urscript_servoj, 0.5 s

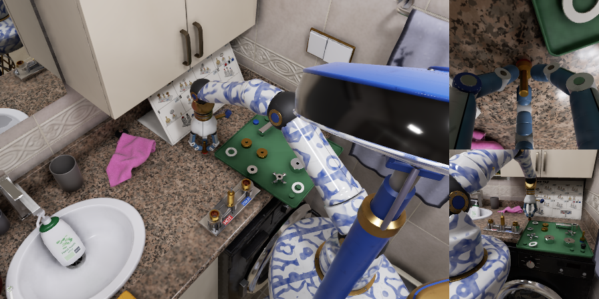R joints -19 55 12 65 -12 61 -131, 596 258 36, 0 0 -100, -96 29 0, 16, tips 0 -15 147, 14 8 147, -14 8 147. Torso joints 570. Base. Camera -260 428 1071, 61 -17 -77, -26 -97 1
servoj([-0.3336, 0.9598, 0.2174, 1.1390, -0.2009, 1.0597, -2.2935])
rq_move(226)
set_thumb([0.000, -0.015, 0.147])
set_index([0.014, 0.008, 0.147])
set_middle([-0.014, 0.008, 0.147])
set_torso([0.570])
set_base([0.000, 0.000, 0.0000])

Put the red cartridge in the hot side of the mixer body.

servoj([-0.3318, 0.9594, 0.2176, 1.1414, -0.2008, 1.0581, -2.2951])
rq_move(255)
set_thumb([0.000, -0.007, 0.147])
set_index([0.008, 0.005, 0.147])
set_middle([-0.007, 0.004, 0.147])
